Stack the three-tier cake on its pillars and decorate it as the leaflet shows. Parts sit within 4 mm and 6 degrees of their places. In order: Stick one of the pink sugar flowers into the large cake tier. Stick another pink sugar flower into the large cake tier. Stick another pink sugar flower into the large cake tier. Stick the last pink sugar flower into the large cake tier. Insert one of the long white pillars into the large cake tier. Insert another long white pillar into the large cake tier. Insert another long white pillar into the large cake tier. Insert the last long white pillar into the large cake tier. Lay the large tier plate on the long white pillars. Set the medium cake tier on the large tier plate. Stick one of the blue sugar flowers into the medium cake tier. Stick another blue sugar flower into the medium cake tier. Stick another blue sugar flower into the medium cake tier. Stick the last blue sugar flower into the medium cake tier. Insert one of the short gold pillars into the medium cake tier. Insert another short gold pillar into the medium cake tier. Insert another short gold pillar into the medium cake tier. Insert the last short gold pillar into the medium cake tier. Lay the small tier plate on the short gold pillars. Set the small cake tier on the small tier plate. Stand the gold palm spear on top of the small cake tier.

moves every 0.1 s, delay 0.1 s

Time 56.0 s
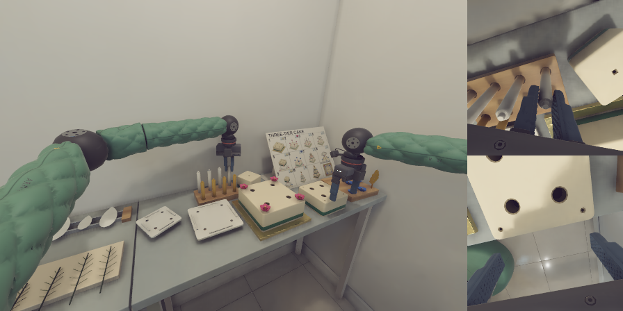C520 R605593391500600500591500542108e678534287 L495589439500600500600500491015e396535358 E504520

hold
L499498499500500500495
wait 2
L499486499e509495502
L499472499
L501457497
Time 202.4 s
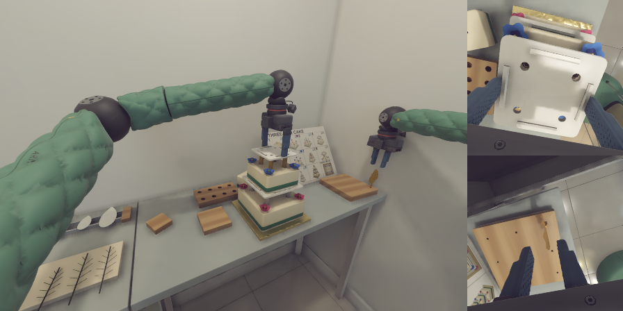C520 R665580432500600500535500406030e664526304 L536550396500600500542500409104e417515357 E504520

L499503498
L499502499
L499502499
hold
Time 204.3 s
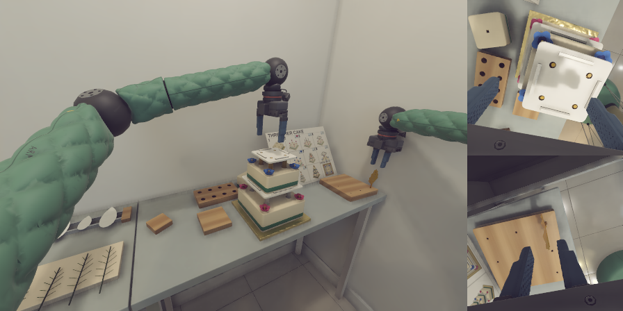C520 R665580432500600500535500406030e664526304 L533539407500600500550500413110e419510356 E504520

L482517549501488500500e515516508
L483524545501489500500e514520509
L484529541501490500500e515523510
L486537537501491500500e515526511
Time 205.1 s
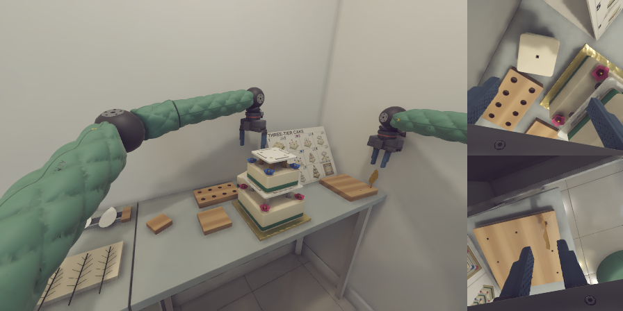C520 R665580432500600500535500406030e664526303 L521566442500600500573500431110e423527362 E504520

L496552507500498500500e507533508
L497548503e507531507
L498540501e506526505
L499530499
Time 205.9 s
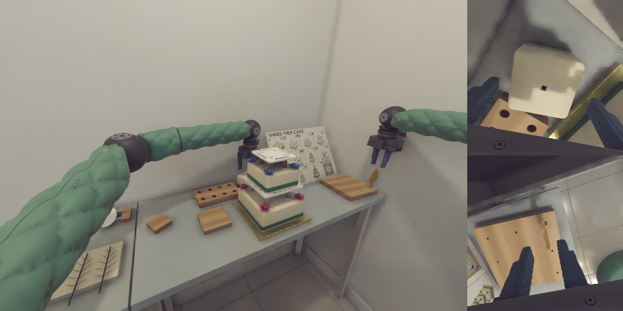C520 R665580432500600500535500406030e664526303 L520595445499600500574500433110e421539364 E504520

hold
L499498499500499500500
L499499499
L498505500
L498512500501500499500
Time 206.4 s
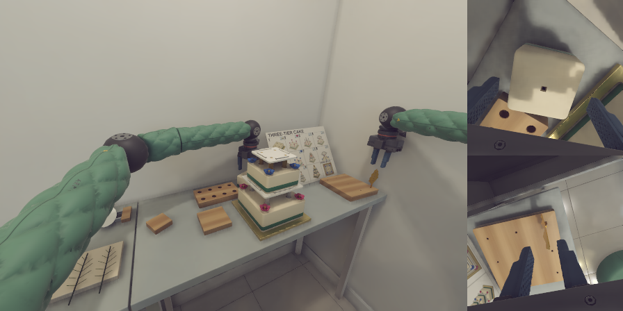C520 R665580432500600500535500406030e664526303 L520596445499600499575500434110e421540364 E504520

L498521500
L499525499e509519504
L499522499e511516504
L499514499e511510503
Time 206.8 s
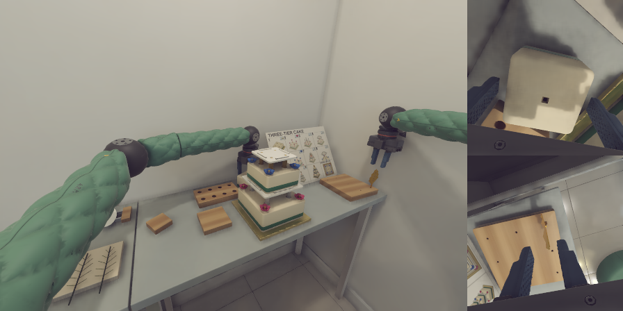C520 R665580432500600500535500406030e664526303 L519605446500600500575500434110e420545365 E504520

Le511509503
hold
L499498499500500500477
L499499499
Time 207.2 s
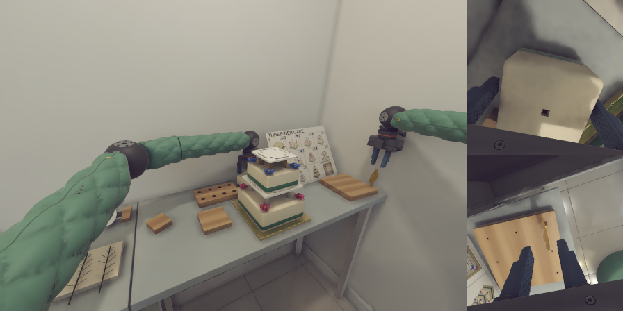C520 R665580432500600500535500406030e664526303 L519607446500600500575500434110e420545365 E504520

hold
hold
hold
hold
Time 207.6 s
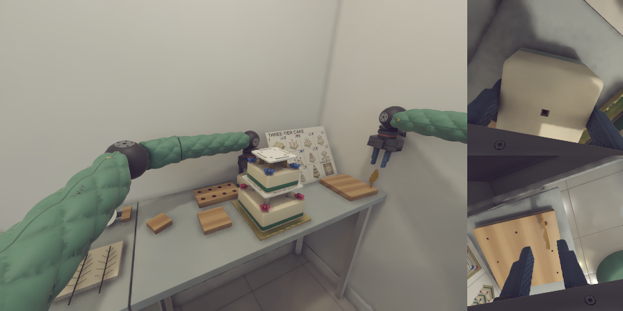C520 R665580432500600500535500406030e664526303 L519608446500600500575500434090e420545365 E504520

L499498499500500500496
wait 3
L499487499
L499474499
L499458498
L499449498e513482499
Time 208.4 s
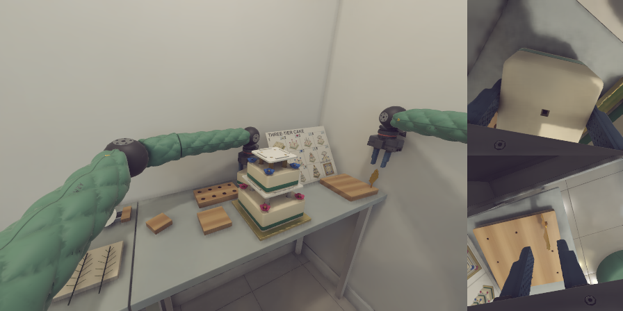C520 R665580431500600500535500406030e664526303 L519599445500600500575500434090e420542364 E504520

L500442499e516476498
L500442498e517477498
L500444496e517480498
L501443494500501500500e517480497
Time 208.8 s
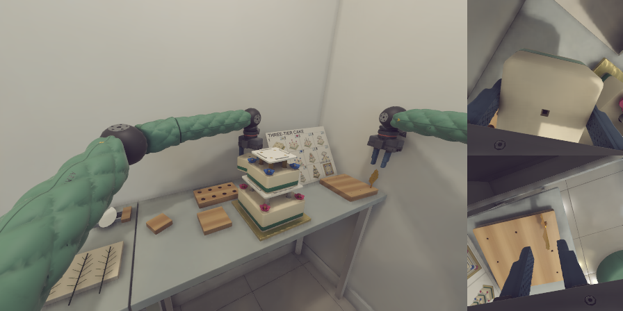C520 R665580432500600500535500406030e664526303 L520576445500600500575500434090e422530363 E504520

L503444490500503500500e516480496
L505446484500504500500e515481496
L508448478500505500500e515481496
L511453473500506500500e514483496
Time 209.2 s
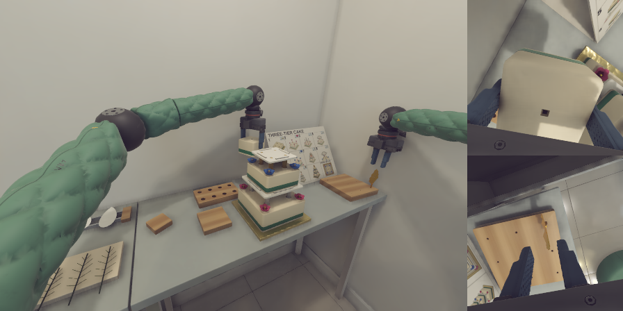C520 R665580432500600500535500406030e664526303 L522554439500600500571500430090e424519360 E504520

L514457466500508500500e512484496
L516463460500509500500e509486496
L518469455500510500500e509489497
L519474453500511500500e508491497
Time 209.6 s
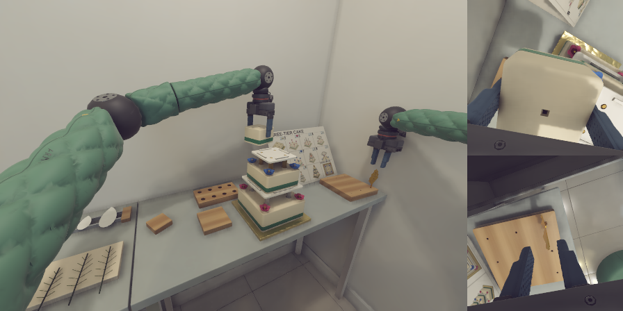C520 R665580432500600500535500406030e664526303 L529539424500600501562501421090e424511357 E504520

L520483452499512500500e509496499
L521489451499512499500e509499501
L519497455499511500500e508501501
L515502462500509500500
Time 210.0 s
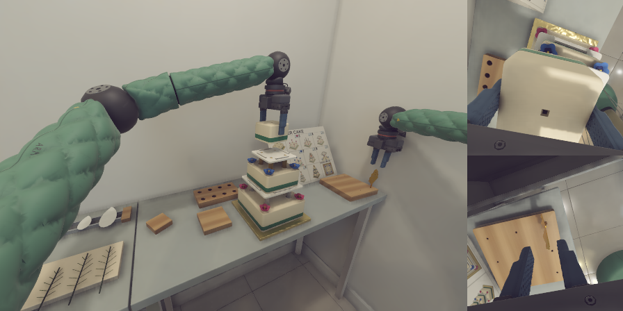C520 R665580432500600500535500406030e664526304 L538535405500600500548500412090e424508356 E504520

L511508473500506500500
L505511486500503499500
L501508495
hold
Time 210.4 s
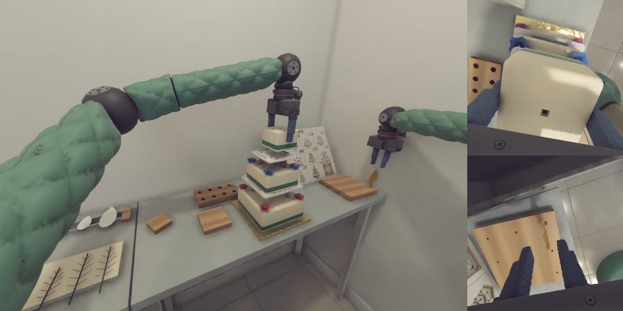C520 R665580432500600500535500406030e663526304 L541539398500600500543500410090e423510356 E504520

L499498498
hold
hold
hold
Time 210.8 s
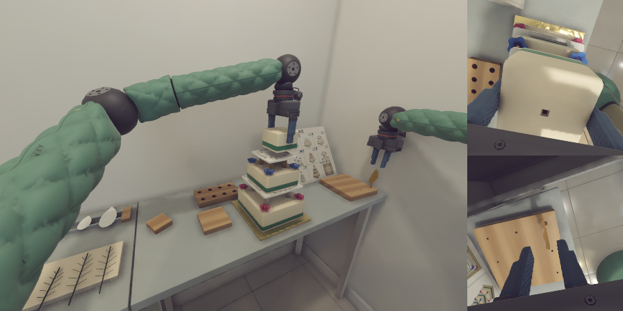C520 R665580432500600500535500406030e664526304 L541539398500600500543500410090e423509356 E504520

L491501497
L485504495
L485505495499501500500
L489505496
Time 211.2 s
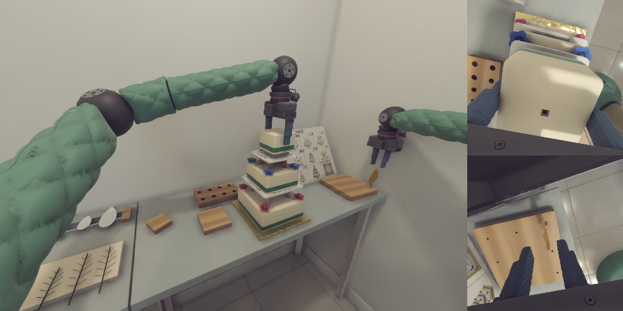C520 R665580432500600500535500406030e664526304 L537541397500600500542500409090e419511356 E504520

L495505497
L498505498
L499504499e506505503
L499503499e506503502
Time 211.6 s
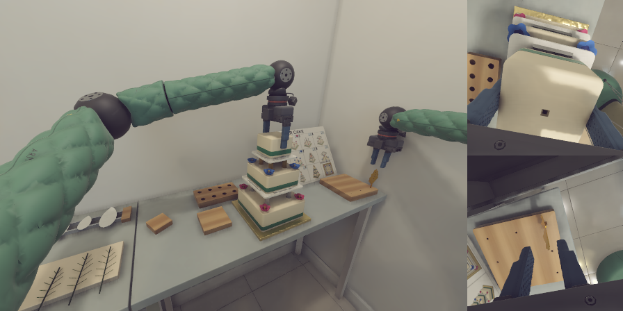C520 R665580432500600500535500406030e664526304 L536544396500600499542500409090e418512357 E504520

hold
hold
hold
L499499499
hold
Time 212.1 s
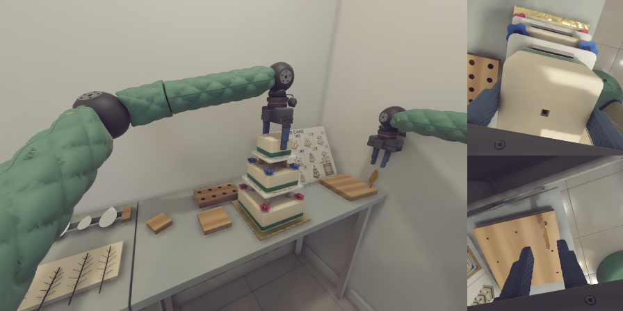C520 R665580432500600500535500406030e664526304 L536544396500600500542500409090e418512356 E504520

hold
L499499499500500500520
hold
hold
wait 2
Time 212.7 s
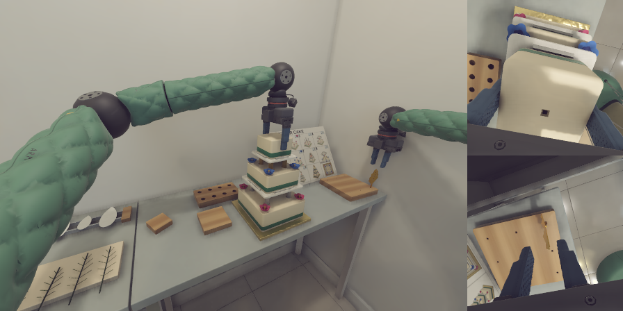C520 R665580432500600500535500406030e664526304 L536544396500600500542500409110e418512356 E504520

hold
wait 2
R498504498 L498488498
R498511498500501500500 L498476498
R498519498 L498462498
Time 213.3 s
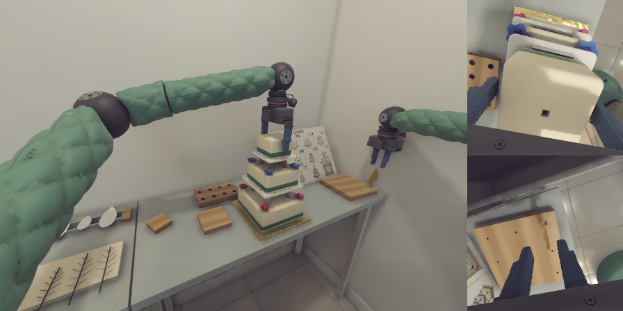C520 R665581432500600500535500406030e664527303 L536542396500600500542500409110e418510356 E504520

R499522498 L495457496e510484495
R499519498 L483464488e495483492
R499511498500500500470 L471477479e477478485
R497502499 L462499474e465489487
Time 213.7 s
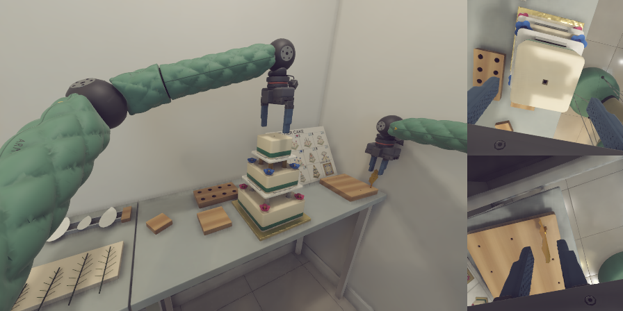C520 R665590431500600500534500406030e665530303 L532528393500600500542500409110e413501351 E504520

L460514473e462503492
L462527474e463517497
R500500500 L466531476e465520498
L469534477e468521498
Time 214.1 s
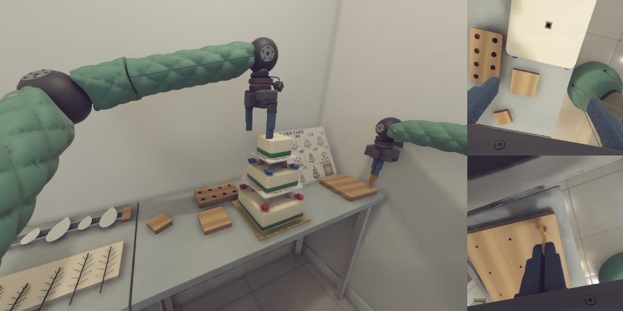C520 R665590432500600500534500406002e665530304 L517534383500600500542500409110e396504347 E504520

L471534478
L475534482
L482530487
L490525493
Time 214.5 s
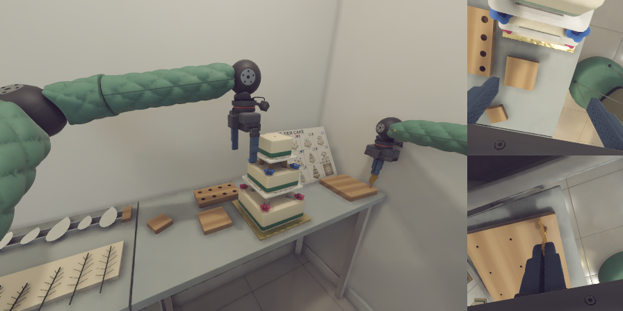C520 R665590432499600500534500406002e665530304 L507547376500600500542500409110e385509345 E504520

L495518496
L499508498e502505503
L499502499
hold
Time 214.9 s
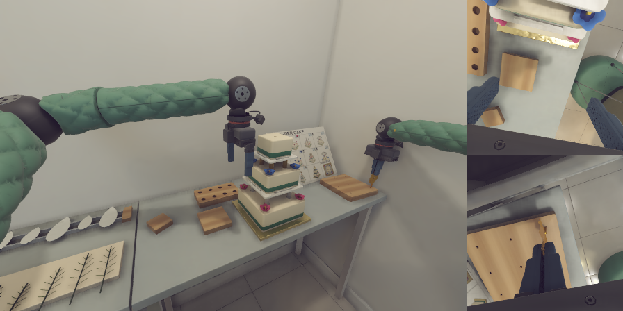C520 R665590432499600500534500406002e665530304 L505555374500600500542500409110e382513345 E504520

hold
R500488499
R499475498
R493459496e490485508
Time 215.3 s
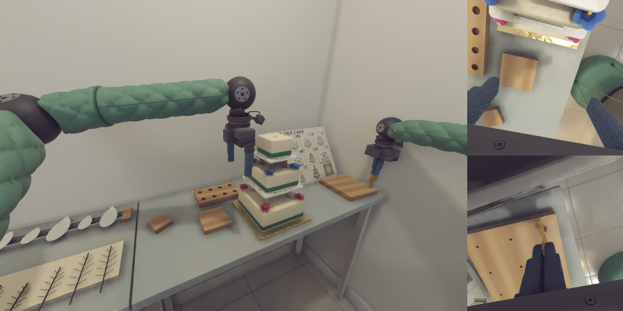C520 R665588432499600500534500406002e665529304 L504555374500600500542500409110e382513345 E504520

R485451494
R475448492500499500500
R468453490500499500500
R462456488
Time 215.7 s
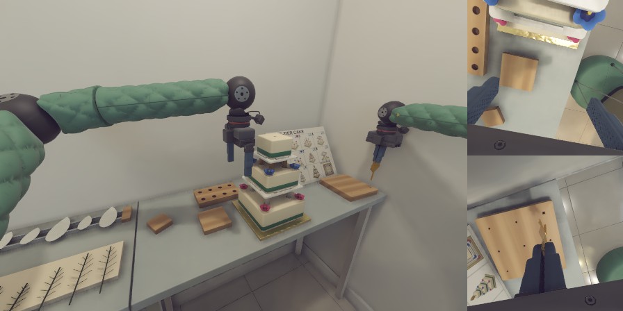C520 R658570430500600500535500406002e664520302 L504555374500600500542500409110e382513345 E504520

R461459488
R460461487500499500500e490483503
R458462487e488482505
R457462486e488484506
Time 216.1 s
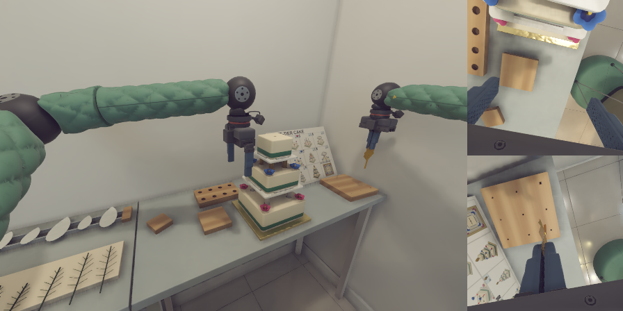C520 R642553425500600501536500407002e662512299 L504556374500600500542500409110e382513345 E504520

R456462487499499501500e486485508
R457462487e485484508
R457463487500499500500
R456463486
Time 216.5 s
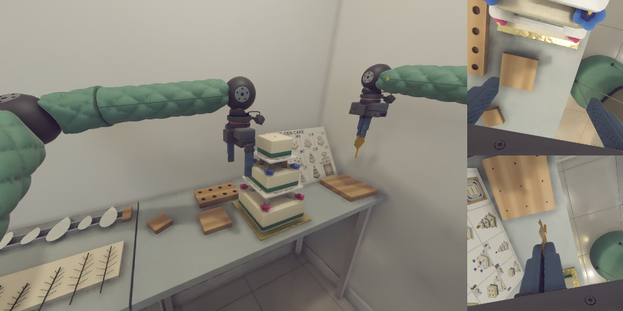C520 R625538420500600500536500407002e658504299 L504556374500600500542500409110e382513345 E504520

R456466486500499500500
R454468485e482484509
R453470485e481483510
R451472485500499500500e480484510
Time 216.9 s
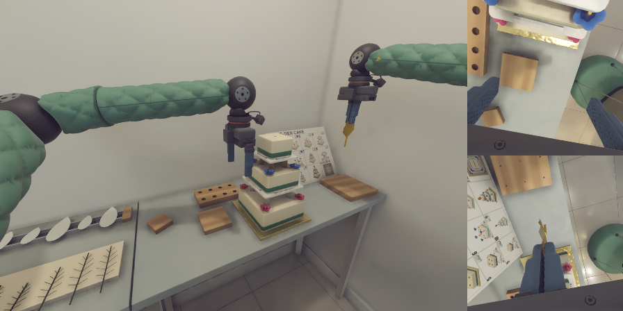C520 R607525414500600500538500407002e653497299 L505555374500600500542500409110e382513345 E504520

R450475485e480486512
R449478484500499500500e479487512
R448478484500499500500e478487512
R447482483e477488513
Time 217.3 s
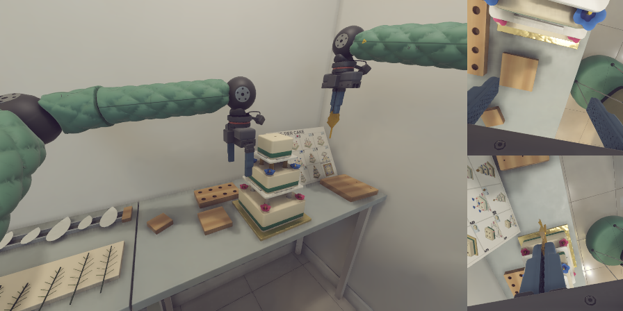C520 R586515408500600501539500408002e646490301 L505556374500600500542500409110e383513345 E504520

R447484483499499501500e477488513
R446485483e476488514
R446485483500499500500e474488514
R446488483500499500500e473489514
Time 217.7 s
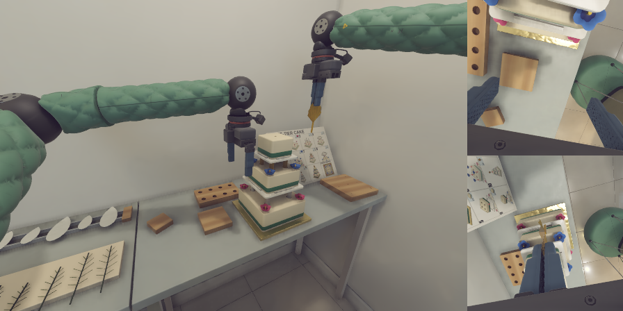C520 R565509402500600500540500408002e638483304 L505556374500600500542500409110e383513345 E504520

R447489484500499500500e473490514
R451492485500498500500e474491514
R459496487e478494513
R471502490e485499511
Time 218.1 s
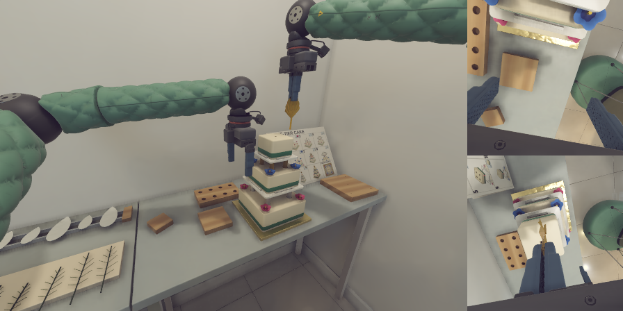C520 R546506396501600500542500409002e631479306 L505555374500600500542500409110e383513345 E504520

R483505494
R493505496
hold
hold
